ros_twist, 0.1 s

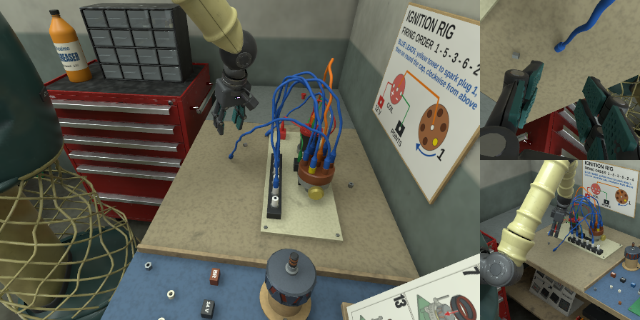R 699 -234 152, -5 29 -96, -99 -14 1, 49. Base. Camera 507 -868 520, 27 74 -61, 94 -35 -1

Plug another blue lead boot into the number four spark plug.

twist: {linear: {x: 0.026, y: 0.084, z: -0.110}, angular: {x: 0.26, y: 0.06, z: -0.64}}
gripper: {position: 0.049}
cmd_vel: {linear: {x: 0.000, y: 0.000}, angular: {z: 0.00}}
